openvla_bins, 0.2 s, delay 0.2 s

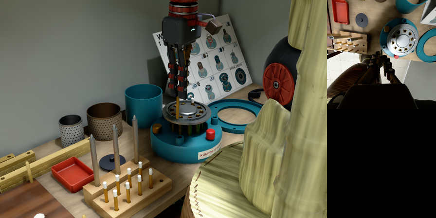R 42 -48 825, -1 89 46, 58 -37 73, 7. Camera 564, -1 -89 -46

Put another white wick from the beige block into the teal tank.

134 112 159 128 128 128 0
